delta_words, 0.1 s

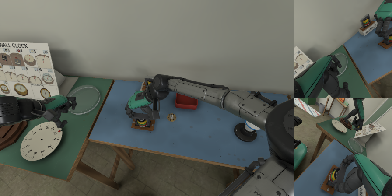R -84 538 322, 0 100 0, -98 0 21, 55, tips 15 8 125, 24 78 126, 6 78 125, -10 43 56, -22 42 51. L -354 487 306, 0 100 -1, -21 -1 -98, 31, tips 16 -15 108, 16 -79 108, 6 -44 75, -10 -40 66, -21 -39 60. Base. Camera 617, -8 79 61, 99 10 0

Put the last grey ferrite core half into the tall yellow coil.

R left 1 down 7 close 15t501517499i499492499m500492498r500499500l500500500 L right 0 close 1t499500500i499500501m500500500r500500500l500500500
